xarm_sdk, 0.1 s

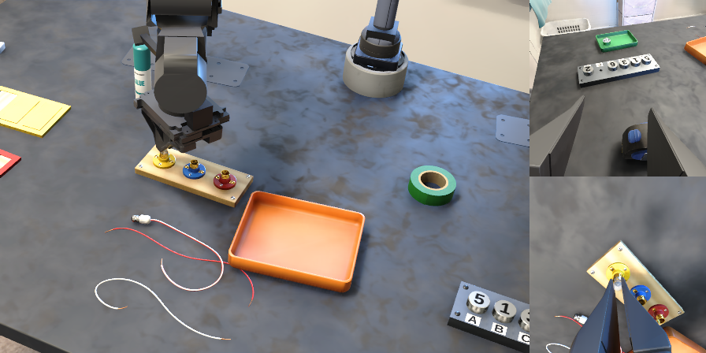R 312 -245 44, 2 -1 -100, -78 63 -2, 10. L 297 334 105, 83 -37 -42, -48 -86 -19, 75. Camera 1079 53 705, -74 -15 -66, -25 97 6
right.set_servo_cartesian([311.6, -244.6, 44.1, -179.0, 0.1, -129.0])
right.set_gripper_position(112)
left.set_servo_cartesian([296.5, 334.4, 105.4, -155.7, -62.6, -51.1])
left.set_gripper_position(850)

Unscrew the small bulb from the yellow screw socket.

right.set_servo_cartesian([312.1, -244.8, 44.3, -179.3, -0.1, -103.6])
right.set_gripper_position(75)
